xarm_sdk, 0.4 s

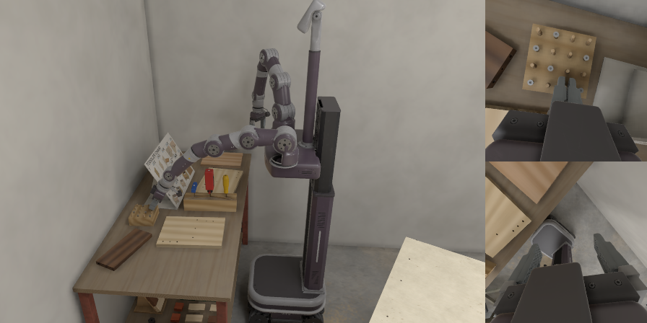R 209 -441 1007, 0 0 -100, -58 -81 0, 94. L 710 179 827, 50 2 -86, 4 -100 0, 6. Base. Camera 122 1761 1908, 7 -89 -45, -100 -8 0
right.set_servo_cartesian([209.1, -440.5, 1006.5, -179.8, -0.2, -35.7])
right.set_gripper_position(850)
left.set_servo_cartesian([710.4, 178.7, 827.3, -180.0, -30.1, 2.0])
left.set_gripper_position(55)
base.move(0.0, 0.0, 0.0)

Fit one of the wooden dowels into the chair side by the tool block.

left.set_servo_cartesian([709.6, 177.5, 877.5, -180.0, -30.2, 2.0])
left.set_gripper_position(0)
